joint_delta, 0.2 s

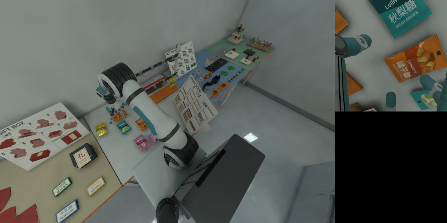R joints -8 50 85 -6 51 13, 647 60 87, -8 -10 -99, 100 -1 -8, 97, tips 0 -56 147, 113 -37 129, 33 46 147, -34 46 147, -113 -37 129. Torso joints 708. Base. Camera -4 138 863, 42 -39 -82, -68 -73 0

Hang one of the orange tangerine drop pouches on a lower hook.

R501541456554453508501t500500500i501500501m500500500r500500500l500500500
